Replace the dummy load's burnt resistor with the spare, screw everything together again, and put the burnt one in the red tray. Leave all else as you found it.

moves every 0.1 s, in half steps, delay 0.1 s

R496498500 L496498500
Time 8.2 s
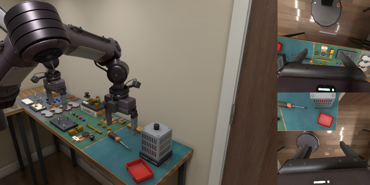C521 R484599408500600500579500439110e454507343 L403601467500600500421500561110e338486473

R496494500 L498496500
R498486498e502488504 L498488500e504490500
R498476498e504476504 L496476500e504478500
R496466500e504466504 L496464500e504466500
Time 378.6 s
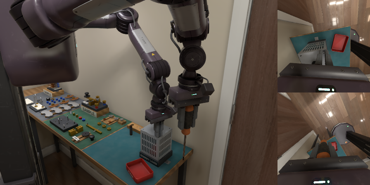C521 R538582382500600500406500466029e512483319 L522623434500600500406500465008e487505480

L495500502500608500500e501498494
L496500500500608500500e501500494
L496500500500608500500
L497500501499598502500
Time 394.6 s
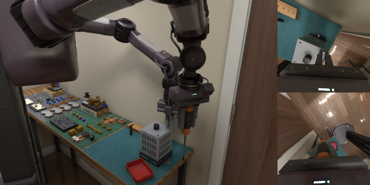C521 R538582382500600500406500466029e512483319 L536623450500600500582500443008e484514487

L497500498500606500500
L496500500500608500500e506482485
L496500500500608500500e503494490
L496500500500606500500e501502494
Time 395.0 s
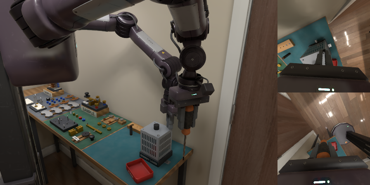C521 R538582382500600500406500466029e512483319 L536623450500600501513501401008e486509484

L496500500498606499500e502504497
L496500500497606501500e500502496
L496500500499608502500e502508492
L496500500500608500500e500508496
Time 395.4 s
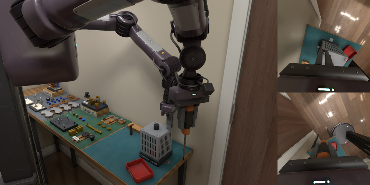C521 R538582382500600500406500466029e512483319 L536623450500600500436500423008e486509484

L496500500500606500500e501506494
L496500500500606500500e501506494
L496500500500606500500e500506496
L496500500499606502500
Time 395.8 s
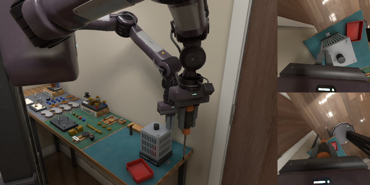C521 R538582382500600500406500466029e512483319 L536623450500600501400500494008e486509484

L497500501499608502500
L497500501500600500500e506486481
L497500501500560500500
L497500501500520500500
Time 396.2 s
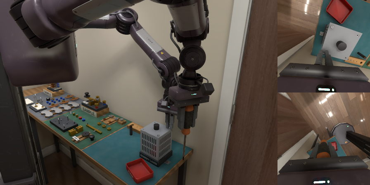C521 R538582382500600500406500466029e512483319 L536623450500600500419500558008e487505482

hold
hold
L497500501498498499510
hold
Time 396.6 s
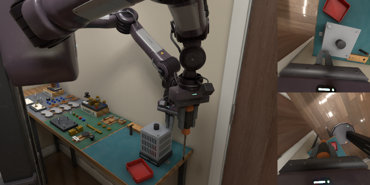C521 R538582382500600500406500466029e512483319 L536623450500600500420500559008e487505482

hold
hold
hold
hold
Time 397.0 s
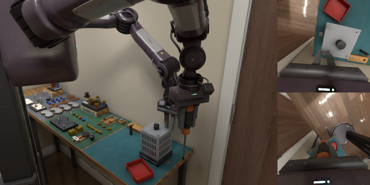C521 R538582382500600500406500466029e512483319 L536623450500600500419500559018e487505482

L497490501500494500496
L496476503500484500500
L496468503500464500500
L495470504500440500500
